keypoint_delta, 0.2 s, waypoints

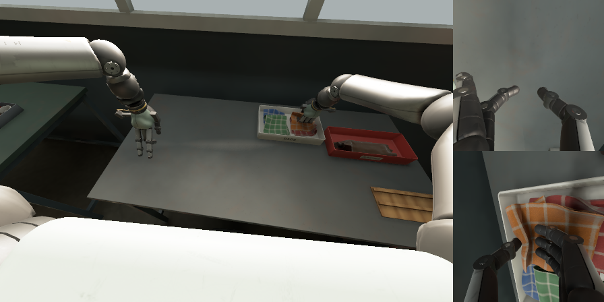R 417 575 619, 7 87 50, -12 50 -86, 22, tips 0 -21 145, 23 19 147, 0 19 146, -23 19 147. L -294 488 401, 0 100 1, 13 -1 99, 30, tips 0 25 145, 23 -95 136, 0 -23 147, -23 -102 129. Base. Head 5 56. Camera 1443, 0 83 55, 100 0 0

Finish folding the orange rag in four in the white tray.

R500500502501498505500503497t500500500i500501500m500500500r500501500 L500500500499500504498500495t500500500i500496496m500500500r500500500 B500500501 E497500
